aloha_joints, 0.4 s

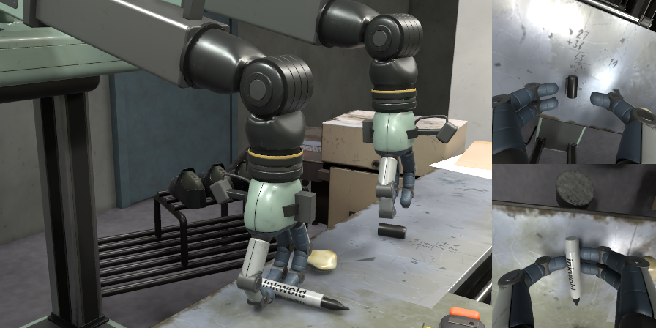R joints -1 76 253 0 -76 -98, 702 -161 -1, 0 0 -100, -15 99 0, 15, tips 0 -17 129, 12 15 130, -12 15 130. L joints -7 79 260 0 -74 111, 733 89 39, 8 -1 -100, 24 -97 3, 42, tips 0 31 129, 12 -29 130, -12 -29 130. Torso joints 662. Camera 1060 -667 327, -60 76 -26, 78 62 0
[-0.117, 1.380, 0.260, 0.001, -1.299, 1.930, 0.34, 0.000, 0.031, 0.129, 0.012, -0.029, 0.130, -0.012, -0.029, 0.130, -0.013, 1.319, 0.253, 0.004, -1.319, -1.706, 0.12, 0.000, -0.017, 0.129, 0.012, 0.015, 0.130, -0.012, 0.015, 0.130, 0.662]

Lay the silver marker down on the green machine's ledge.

[-0.122, 1.495, 0.221, -0.001, -1.413, 1.935, 0.34, 0.000, 0.031, 0.129, 0.012, -0.029, 0.130, -0.012, -0.029, 0.130, -0.013, 1.324, 0.253, 0.003, -1.325, -1.706, 0.39, 0.000, -0.031, 0.129, 0.012, 0.037, 0.130, -0.012, 0.037, 0.130, 0.661]
